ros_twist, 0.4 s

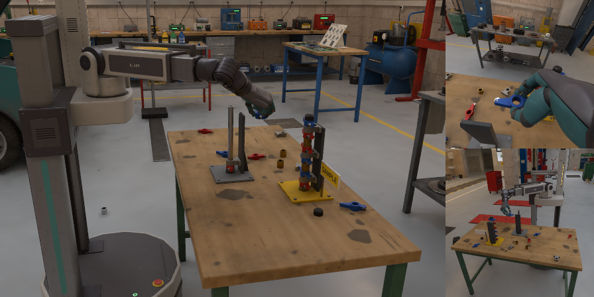R 573 -316 259, 14 48 -87, 96 -27 1, 25, tips 15 28 121, 24 67 123, 6 68 123, -8 29 64, -17 31 56. Base. Camera 126 -1647 637, 22 91 -34, 97 -23 0

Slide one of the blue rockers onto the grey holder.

twist: {linear: {x: -0.126, y: -0.197, z: 0.103}, angular: {x: 0.00, y: -0.02, z: -0.40}}
gripper: {position: 0.010}
thumb: {thumb_x: 0.000, thumb_y: 0.000, thumb_z: 0.000}
index: {index_x: 0.000, index_y: 0.000, index_z: 0.000}
middle: {middle_x: 0.000, middle_y: 0.000, middle_z: 0.000}
ring: {ring_x: 0.000, ring_y: 0.000, ring_z: 0.000}
little: {little_x: 0.000, little_y: 0.000, little_z: 0.000}
cmd_vel: {linear: {x: 0.000, y: 0.000}, angular: {z: 0.000}}
